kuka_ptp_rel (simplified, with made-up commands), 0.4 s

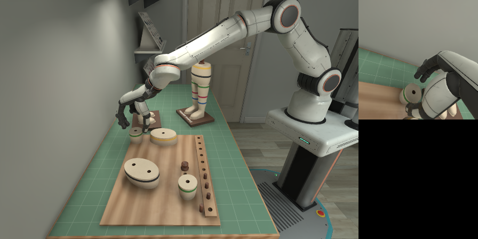R joints 10 43 74 -49 40 51, 824 -204 84, 4 -3 -100, 71 -70 5, 71, tips 21 20 177, 33 113 178, 9 113 178, -14 57 93, -30 55 85. Torso joints 531. Base. Camera 911 464 492, -34 -79 -50, -92 39 1

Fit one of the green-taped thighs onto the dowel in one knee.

PTP_REL {A1 0.01, A2 1.32, A3 0.89, A4 -1.70, A5 -2.00, A6 3.20}
GRIP(71.5)
